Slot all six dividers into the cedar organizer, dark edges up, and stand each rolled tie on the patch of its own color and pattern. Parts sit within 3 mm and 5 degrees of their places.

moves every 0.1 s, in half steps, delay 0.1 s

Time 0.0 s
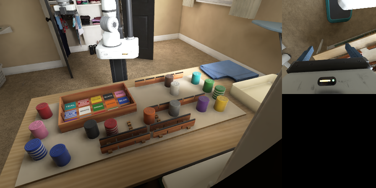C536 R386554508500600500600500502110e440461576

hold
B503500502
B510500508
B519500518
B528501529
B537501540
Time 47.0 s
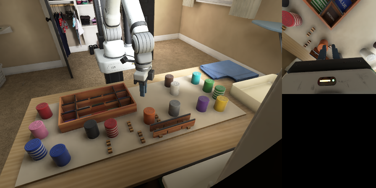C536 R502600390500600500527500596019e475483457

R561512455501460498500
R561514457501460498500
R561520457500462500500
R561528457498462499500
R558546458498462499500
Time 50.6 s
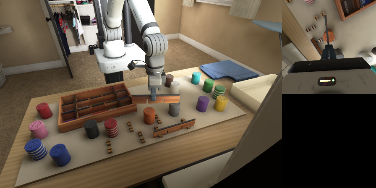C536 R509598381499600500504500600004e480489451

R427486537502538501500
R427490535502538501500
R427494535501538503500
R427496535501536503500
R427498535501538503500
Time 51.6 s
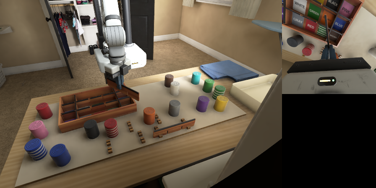C536 R472596399498600502565500576004e461475465

R427510535502538501500
R427516535501538503500
R427522535501536503500
R432540534502534501500
R439552530502532501500
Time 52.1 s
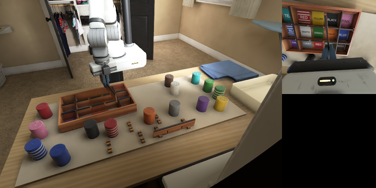C536 R454600408498600504587500550004e453472468

R460556520502522501500
R480548510499512502500
R494530504
R497510501
hold
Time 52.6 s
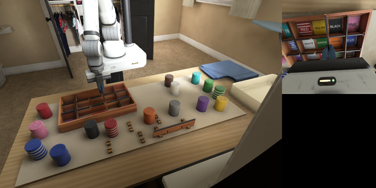C536 R446611412498600505593500538004e449476462

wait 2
R500500500
R500504500
R502508501
R502510501
R500510500
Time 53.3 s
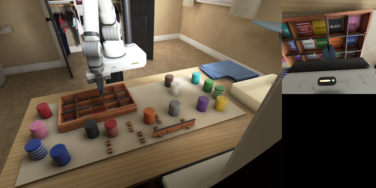C536 R446612412498600505593500538004e449476461

R501510498
R501510496
R501510498
R501510498
R501514498498500499500
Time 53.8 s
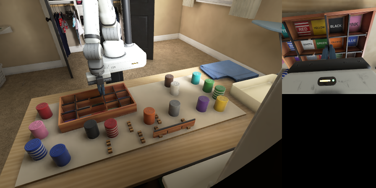C536 R446615412499600504593500538004e449477459

R501514498496500499500
R500514500494500498500
R500514500496500499500
R500514500498500499500
R500512500
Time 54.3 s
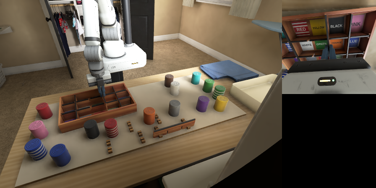C536 R446618412500600500593500538004e449478458

R501514498
R501516498
R501516498
R501500498500500500500
hold
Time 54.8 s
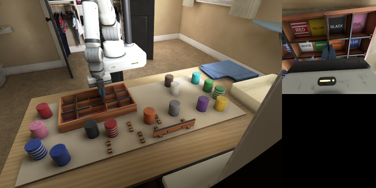C536 R446619412500600500593500538004e449479457

hold
hold
hold
hold
R500482500502500501500
R500464500
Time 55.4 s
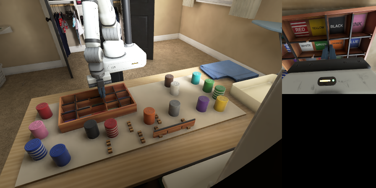C536 R446619412500600499593500538004e448479457

R500454500
R500460500
R500476500
hold
hold
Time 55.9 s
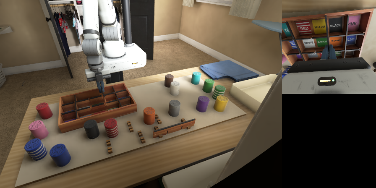C536 R446611412500600500593500538004e449475464

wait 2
R500500500504500501500
R498502499509500503500
R498502499513500506500
R500504500515500507500
R500502500513500506500
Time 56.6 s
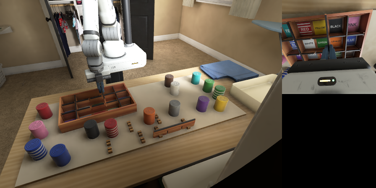C536 R446611412498600505593500538004e449476462

R500502500513500504500
R500502500511500504500
R500502500509500503500
R500502500506500502500
hold
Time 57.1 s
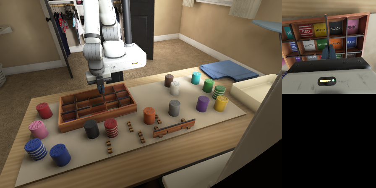C536 R446611412494599516593500538004e451479458

R499500502
hold
hold
hold
R500502500
R500504500
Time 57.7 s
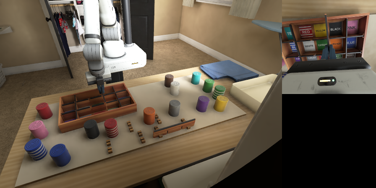C536 R446612412494598517593500537004e451479457

R500506500
R500508500
R500510500
R501510498
R501510496
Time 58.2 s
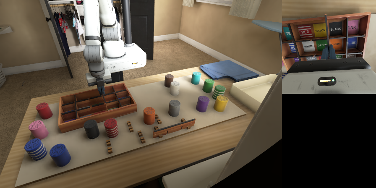C536 R446613412494598517593500537004e451480456

R503510499
R500512500
R499512502498500499500
R499512502496500499500
R499510502494500498500
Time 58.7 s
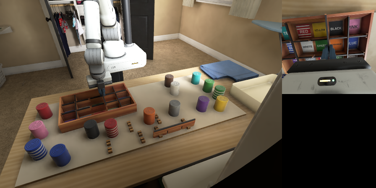C536 R446616412494598517593500537004e451481454

R499510502494500498500
R499510502
R500512500
R500512500
R500512500
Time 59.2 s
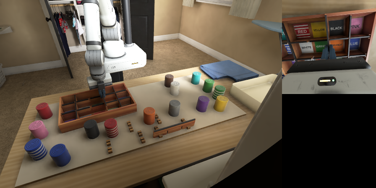C536 R446619412495599514593500537004e450482453

R500512500
R500512500
R500512500
R500512500
R500512500
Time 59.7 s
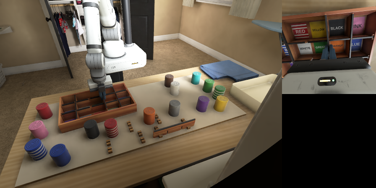C536 R446623412495599514593500537004e450484451

R500512500
R500510500
R500510500
R500510500
R500508500
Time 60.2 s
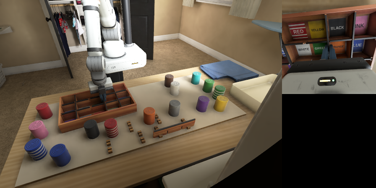C536 R446626412495599514593500537004e450486449

hold
hold
R500502500500500500515
R500500500
hold
R500496500
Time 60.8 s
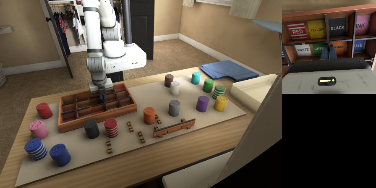C536 R446626412495599513593500537010e450486448

R500478500
R502456501
R510428495500496500500
R521414488500488500500
R542422474498478499500
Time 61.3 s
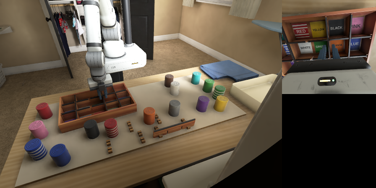C536 R447618412495599513592500538019e451482454

R563442464498468499500
R573464457497462497500
R575478458497462497500
R573488459497462497500
R573492457499462497500
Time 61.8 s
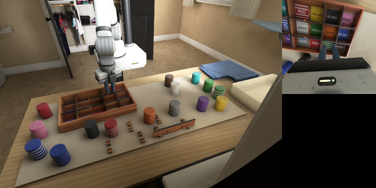C536 R462605403493599509579500562019e458477460

R574496455499462497500
R573500457497462497500
R575500458497462497500
R575500458497462495500
R575500458499462496500
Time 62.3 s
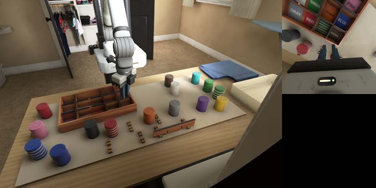C536 R481604392492600505554500584019e467482455

R573500457499462496500
R575500458499464497500
R575500458497464497500
R575502460497462495500
R575502460499462496500
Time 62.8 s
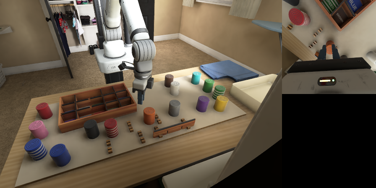C536 R500604381494600502523500597019e477490449

R573506457499462496500
R575510458499462496500
R575516458499462496500
R575524460501462496500
R570540460501464496500
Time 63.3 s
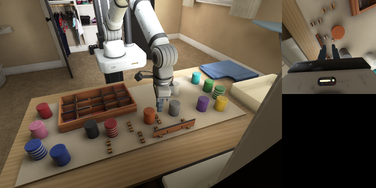C536 R519605370497600500489499599019e486501443

R562554466499470496500
R541558478499480497500
R521550488499490497500
R508528496
R500510500
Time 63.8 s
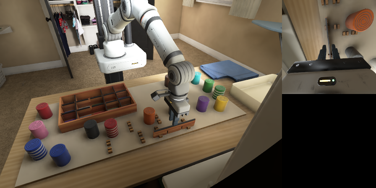C536 R532618362499600501467499595019e493517436

R499500502500500500500
hold
hold
R500514500
R499528502
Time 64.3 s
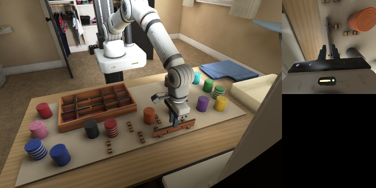C536 R532619362500600501467499594019e494518435

R499538502
R500534500
R500524500
R500514500500500500482
hold
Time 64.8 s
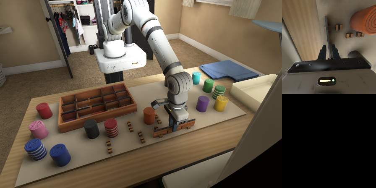C536 R532627362500600501467499594019e494522434

R499504502
hold
hold
R500500500
hold
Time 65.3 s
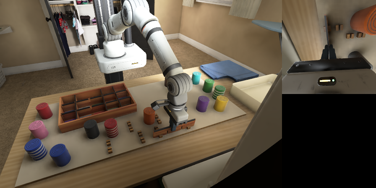C536 R532628362500600501467499594004e495522433

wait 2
R500478500
R496452501
R480422508498508499500
R458410518500518500500
R434418527499528502500
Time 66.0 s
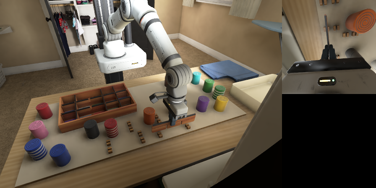C536 R529617363500600500470500596004e493516436

R415438533501534503500
R407460539501538503500
R405472538500540500500
R405484538499540502500
R405488538501540503500
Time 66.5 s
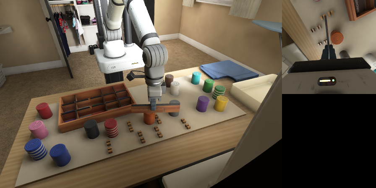C536 R508605372499600500502500600004e481497444

R404494540501540503500
R407496539501540503500
R407498539501540503500
R407498539502540501500
R405500538500540500500
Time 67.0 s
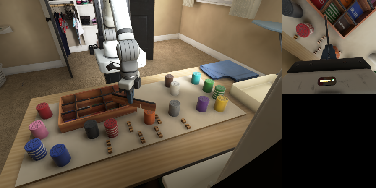C536 R484604382498600501537500593004e469486451

R405498538501540503500
R405498538501540503500
R407500539501540503500
R407500539501540503500
R407500539501540503500
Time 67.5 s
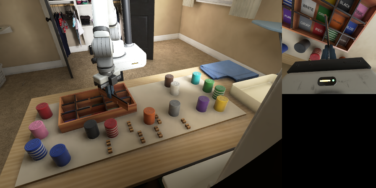C536 R460604393498600503567500574004e457480456

R407500539502540501500
R407502539502538501500
R408512537502538501500
R415524535501536503500
R437534525499528502500
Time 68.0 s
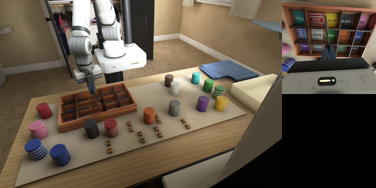C536 R436605402499600504588499547004e446477461

R465538516499516502500
R487528506
hold
hold
R500498500
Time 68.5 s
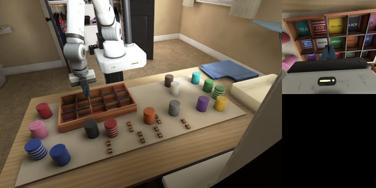C536 R430612405498600505593500538004e441479458

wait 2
R499502502
R499506502
R501508503
R502510501
R500510500
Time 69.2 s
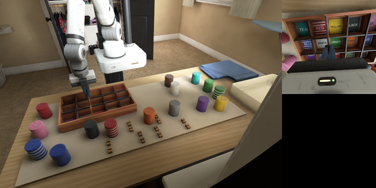C536 R430612406498600505593500538004e441479458

R501510498
R501510496
R501510496
R500510500
R500512500496500499500
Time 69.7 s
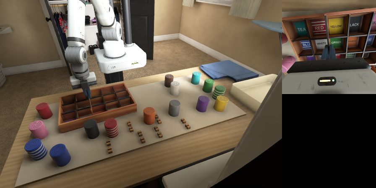C536 R430615405498600505592500538004e441481456

R500514500495502496500
R499512502495500496500
R499510502496500499500
R499510502
R500512500
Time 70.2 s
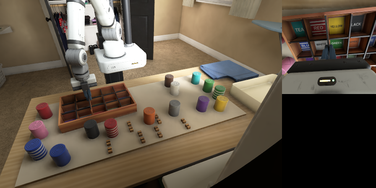C536 R430618405500600501593500538004e440482455

R500512500
R500512500
R499512502
R499512502
R500512500
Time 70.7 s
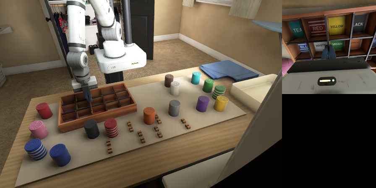C536 R430621405500600501593500538004e439483452

R500510500
R500510500
R500512500
R500512500
R500512500
